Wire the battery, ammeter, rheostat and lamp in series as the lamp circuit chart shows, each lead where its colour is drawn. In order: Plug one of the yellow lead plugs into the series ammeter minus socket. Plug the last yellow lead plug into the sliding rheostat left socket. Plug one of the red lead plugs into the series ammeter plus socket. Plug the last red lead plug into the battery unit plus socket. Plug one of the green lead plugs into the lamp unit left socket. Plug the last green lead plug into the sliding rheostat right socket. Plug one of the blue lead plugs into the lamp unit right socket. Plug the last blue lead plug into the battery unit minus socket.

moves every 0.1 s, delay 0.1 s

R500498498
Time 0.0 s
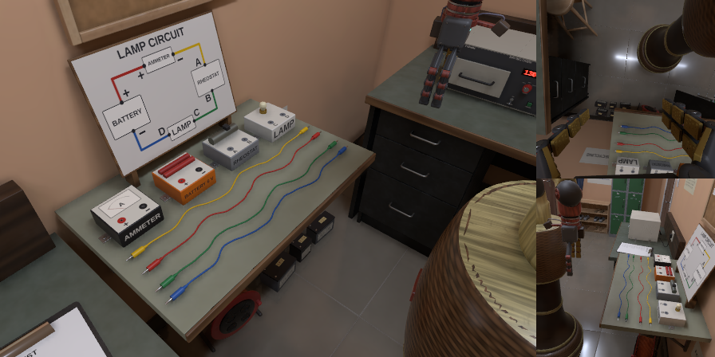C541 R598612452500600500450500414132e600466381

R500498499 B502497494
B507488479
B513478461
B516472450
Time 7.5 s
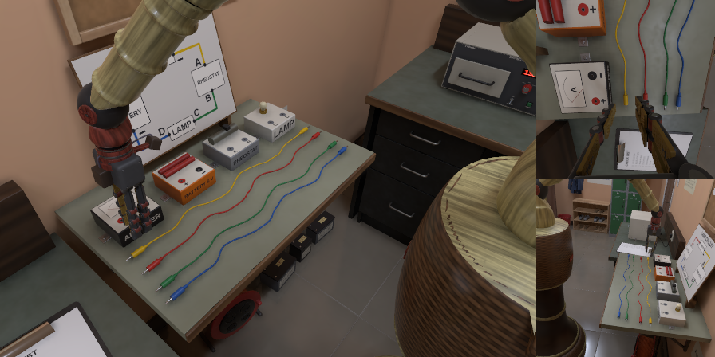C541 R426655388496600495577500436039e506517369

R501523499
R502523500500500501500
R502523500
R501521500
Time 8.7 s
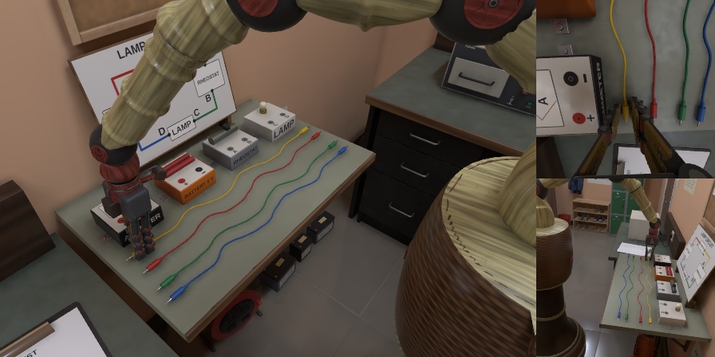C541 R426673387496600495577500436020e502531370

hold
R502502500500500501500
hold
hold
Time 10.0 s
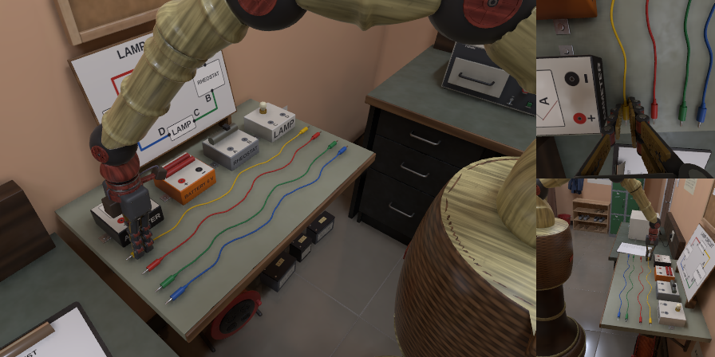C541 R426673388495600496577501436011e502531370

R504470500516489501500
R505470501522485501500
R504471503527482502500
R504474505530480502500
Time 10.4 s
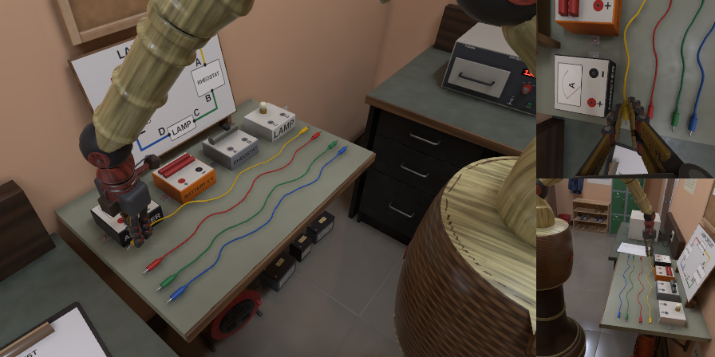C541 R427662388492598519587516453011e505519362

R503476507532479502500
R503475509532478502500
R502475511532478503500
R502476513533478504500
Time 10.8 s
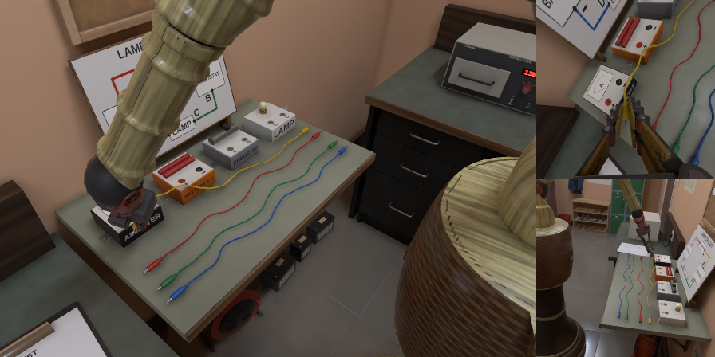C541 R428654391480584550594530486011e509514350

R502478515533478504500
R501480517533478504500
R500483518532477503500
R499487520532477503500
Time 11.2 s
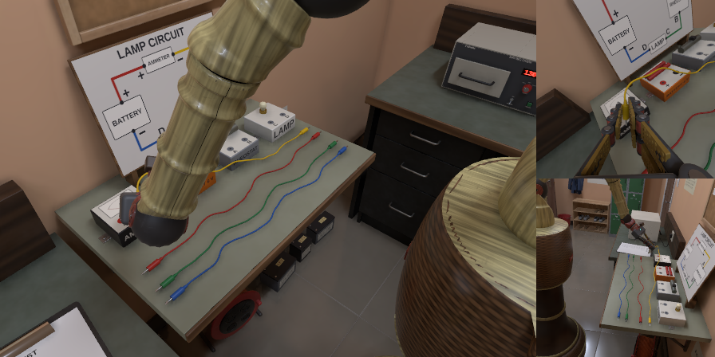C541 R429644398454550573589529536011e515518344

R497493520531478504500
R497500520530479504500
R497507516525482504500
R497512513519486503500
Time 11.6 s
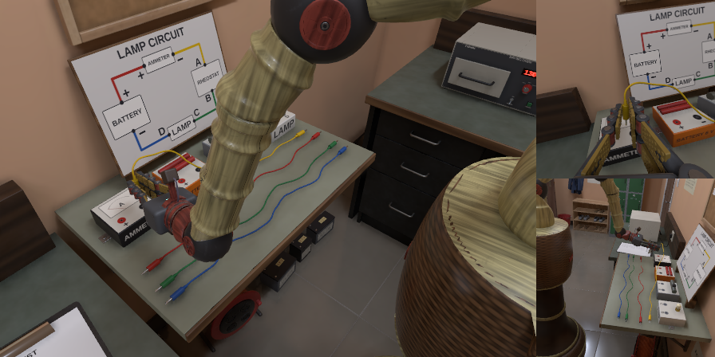C541 R427643406431517570572508569011e516532351

R499513508511492502500
R500511504506496501500
R500506501
R501504501
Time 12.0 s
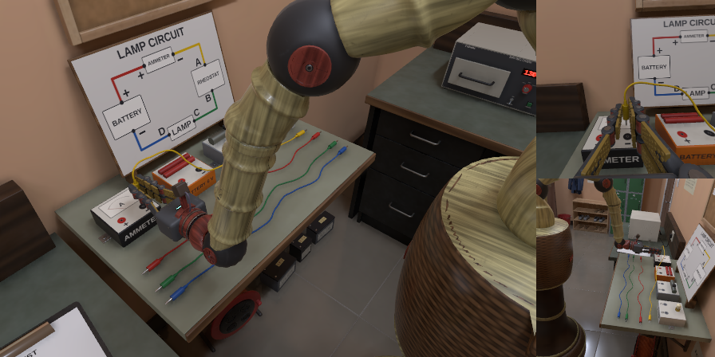C541 R426649409424506565565499576011e515546357

Re525519496
hold
hold
hold
hold
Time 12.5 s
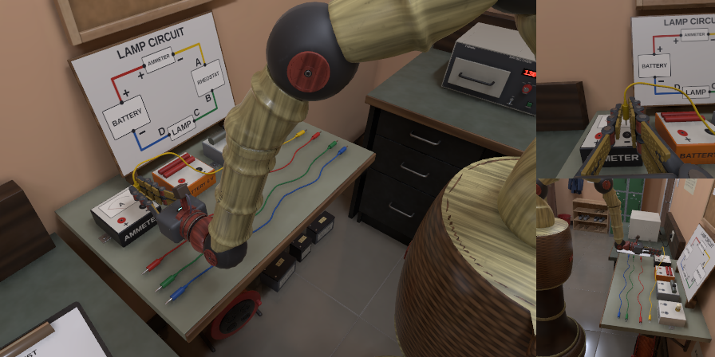C541 R426650409424506565565499576011e514547358

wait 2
R502500500
R502502500
R501504500
R501505500
R502505501
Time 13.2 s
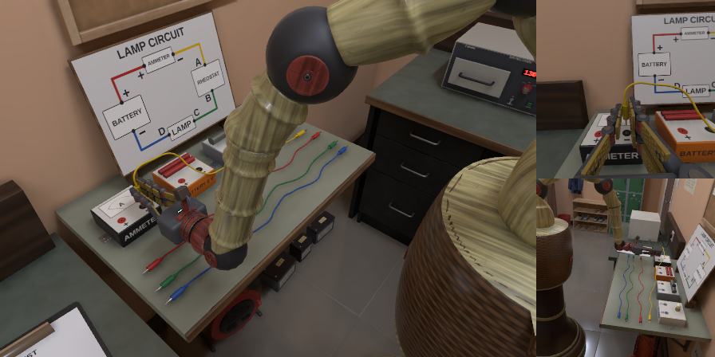C541 R426651409424506565565499576011e514549358

R502505501
R502504500
R502503500
R501502500
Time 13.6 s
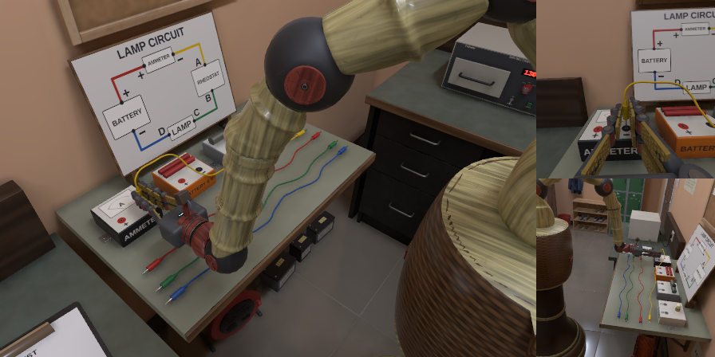C541 R426655409424506565565499576011e514552358

R501503500
R502503500
R502503500
hold
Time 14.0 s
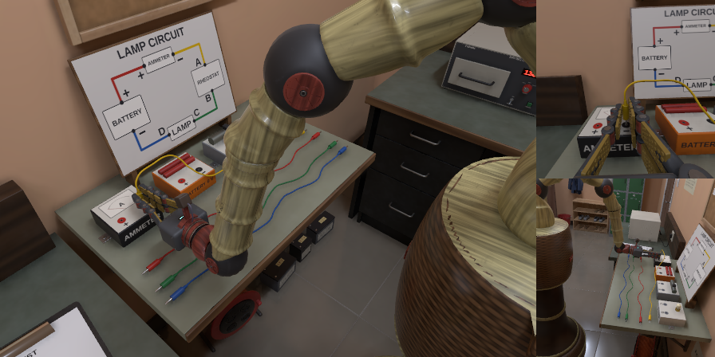C541 R426656409424506565565499576011e514554358

R502501500
hold
hold
hold
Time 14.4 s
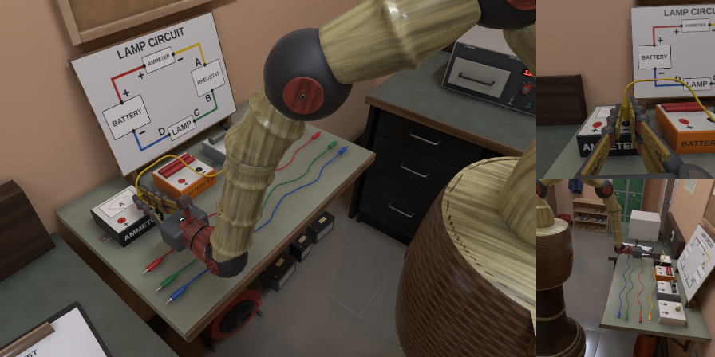C541 R426657409424505565565499576011e513555358

R502501500
R502503500499500499500
R502506499
R503508499
R503508499499500499500
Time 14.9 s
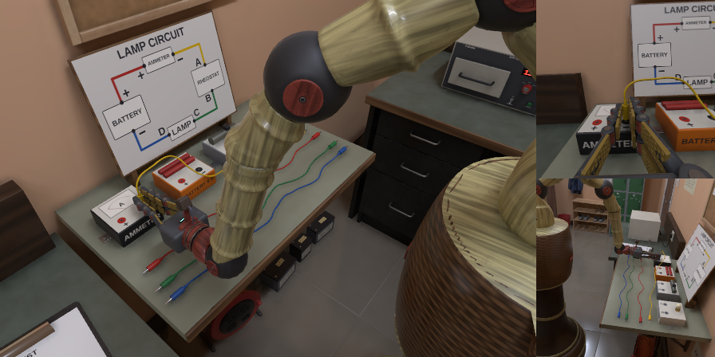C541 R426659409424506565565499576011e513555358

R504509499498499498500
R504510499
R504511499
hold
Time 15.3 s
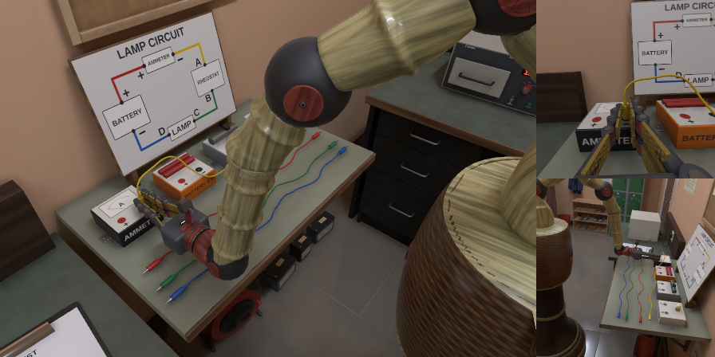C541 R426660409424506564564500577011e513557358

hold
R503505499
R503502499499500498500
R502500499500500499500
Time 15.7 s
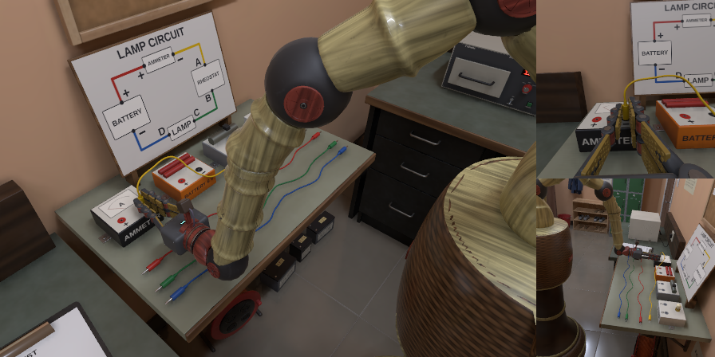C541 R426660409424506564564500576011e513558358

R501497500500500500500
hold
hold
R501498500500500501512
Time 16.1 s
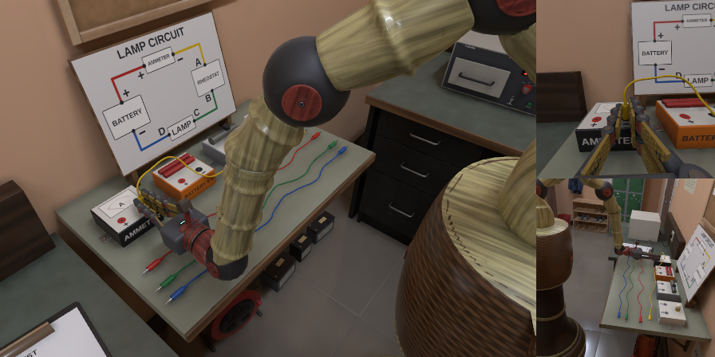C541 R426660409424506564565499576011e513557358

R501498500500500501516
hold
hold
hold
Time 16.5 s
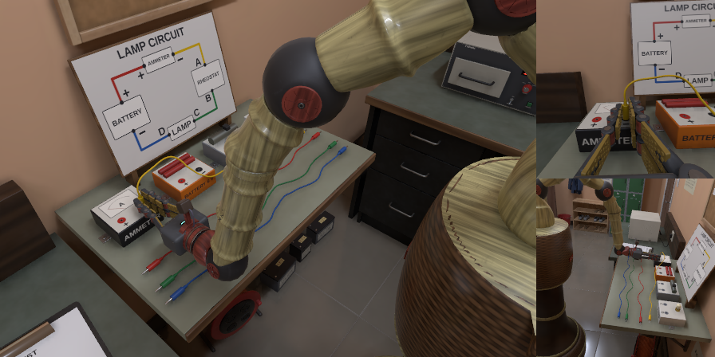C541 R426660409424505565565499576012e513557358

hold
hold
R503498500
R505497497
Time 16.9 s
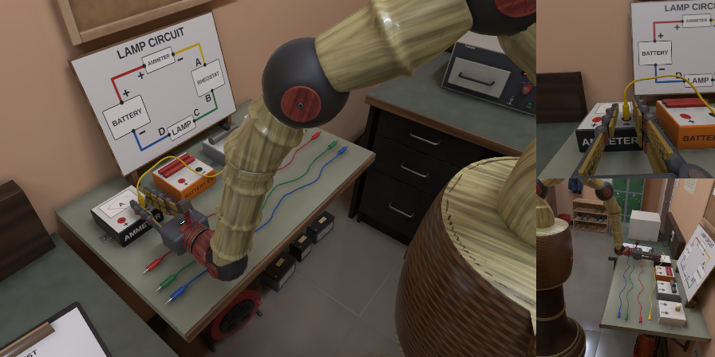C541 R426660409424505564565500576027e513557358

R508497494
R513495490499500500500
R519493487498501501500
R526486486492504505500
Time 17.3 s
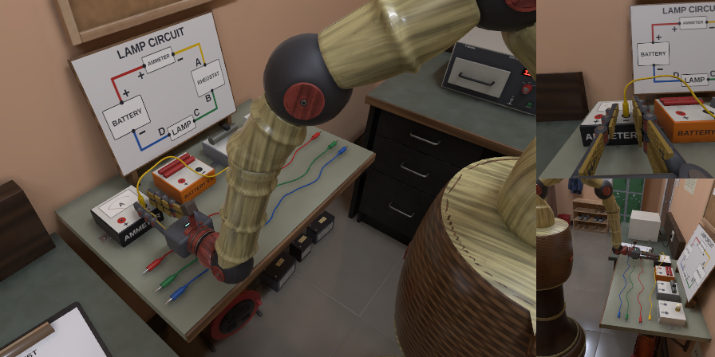C541 R429659406424506564565500576027e514556357

R531480488485507509500
R535472497476512514500
R539469508468517519500
R541469520464521523500
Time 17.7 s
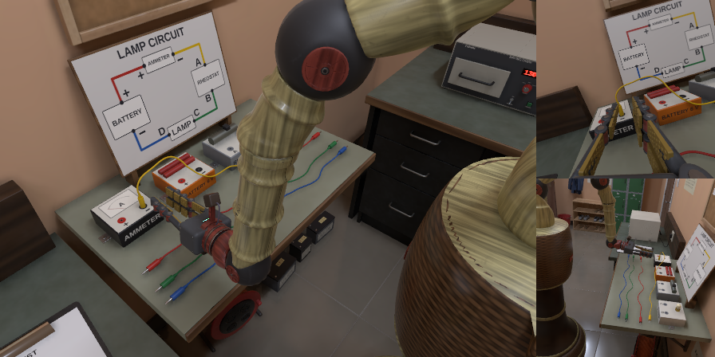C541 R442651403431513571571529564027e517543351

R543473528462523525500
R544477534462526526500
R545480538464528527500
R544484540466530527500
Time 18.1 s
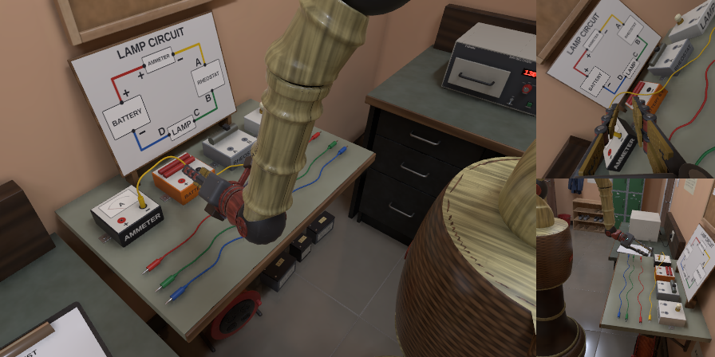C541 R460641415447533579564576511027e527521354

R543487541467531527500
R542488542468533527500
R543490543469534526500
R542492544471536525500
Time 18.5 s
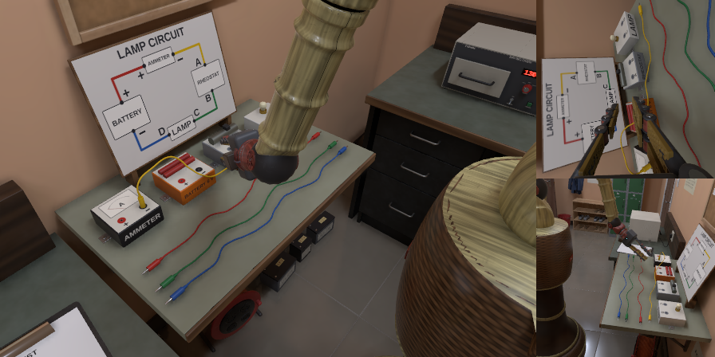C541 R477636432465553577522585452027e540506362

R541494545472538525500
R539495545474539524500
R538497545475540522500
R537499546477542521500
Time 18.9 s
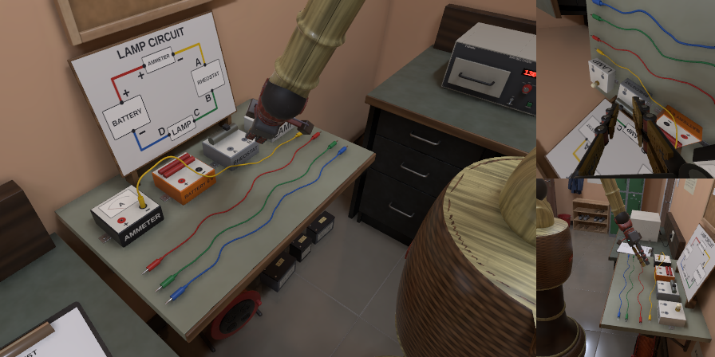C541 R494635450482573566461557427027e552496372

R536501546478543519500
R533503543481540516500
R530504540483537514500
R528506537484536512500
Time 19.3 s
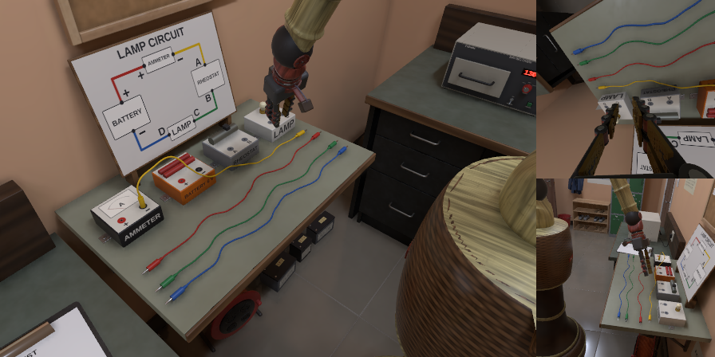C541 R508636469495588548414520453027e554490389

R526508536485537510500
R523511535486537509500
R521516538486540508500
R519522540485543508500
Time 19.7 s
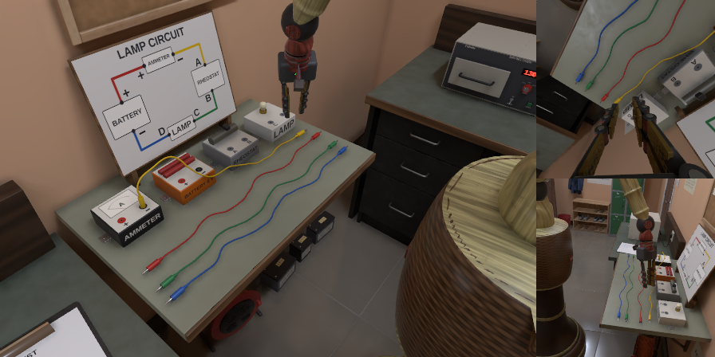C541 R518641485502596528400501502027e554491409

R513529537486539506500
R507532530489532504500
R502528519494521503500
R500521510498511502500
